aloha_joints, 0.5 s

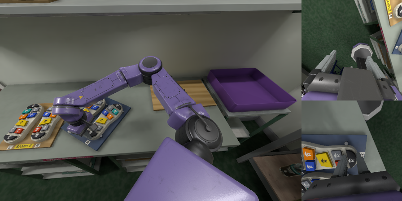R joints 101 33 75 102 69 95 -162, 482 -87 897, 0 0 -100, -34 94 0, 30. L joints 152 52 44 92 -15 -121 69, 485 333 1130, 0 0 -100, 0 -100 0, 94. Torso joints 703. Base. Head -54 48. Camera 97 -63 1417, 39 -54 -75, -81 -59 0
[2.649, 0.910, 0.776, 1.606, -0.269, -2.104, 1.199, 1.00, 1.767, 0.576, 1.315, 1.776, 1.201, 1.666, -2.826, 0.31, 0.703, 0.000, 0.000, 0.000, -0.944, 0.842]

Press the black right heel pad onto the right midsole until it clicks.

[2.650, 0.911, 0.776, 1.608, -0.270, -2.103, 1.200, 1.00, 1.787, 0.580, 1.321, 1.780, 1.212, 1.684, -2.836, 0.31, 0.703, 0.000, 0.000, 0.000, -0.943, 0.842]
